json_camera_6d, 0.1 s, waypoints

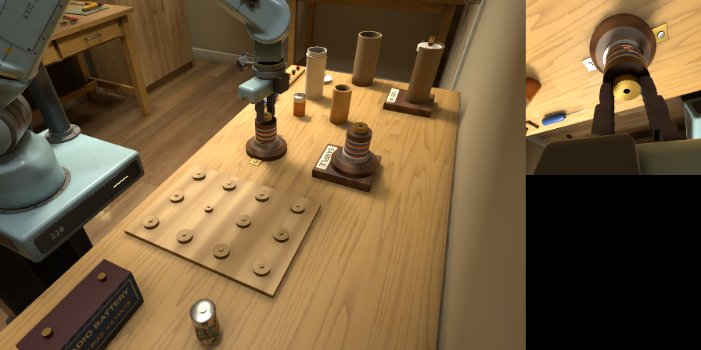R 15 -145 772, 3 77 64, -62 51 -59, 27. Camera 473, -2 -78 -63
{"arm": {"position": [0.015, -0.145, 0.772], "rotation": [0.784, 0.380, -0.491, -0.620, 0.513, -0.594], "gripper": 0.027}}

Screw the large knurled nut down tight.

{"arm": {"position": [0.017, -0.144, 0.771], "rotation": [0.641, 0.479, -0.600, -0.767, 0.430, -0.477], "gripper": 0.000}}
